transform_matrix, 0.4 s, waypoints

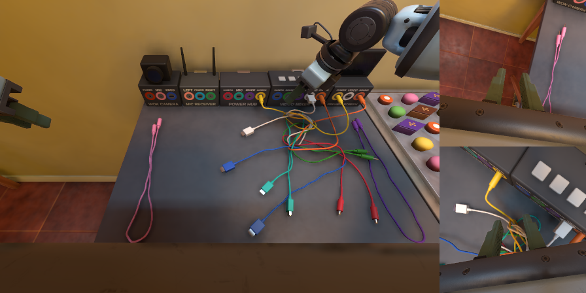R 602 -210 97, 23 26 -94, 75 -66 0, 34. L 418 348 186, 35 0 -94, 1 -100 0, 25. Base. Head 0 55. Camera 193 0 430, 57 0 -82, 0 -100 0
right matrix: 0.623 0.748 0.231 0.602 0.700 -0.664 0.263 -0.210 0.350 -0.002 -0.937 0.097; gripper: 0.034
left matrix: 0.937 0.010 0.350 0.418 0.011 -1.000 -0.001 0.348 0.350 0.005 -0.937 0.186; gripper: 0.025
base: 0.000 0.000 0.000
head: 0.001 0.964

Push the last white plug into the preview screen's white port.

right matrix: 0.105 0.994 0.036 0.583 0.931 -0.111 0.347 -0.163 0.349 -0.003 -0.937 0.096
left matrix: 0.939 0.016 0.342 0.419 0.016 -1.000 0.004 0.348 0.342 0.002 -0.940 0.186
head: -0.004 0.950
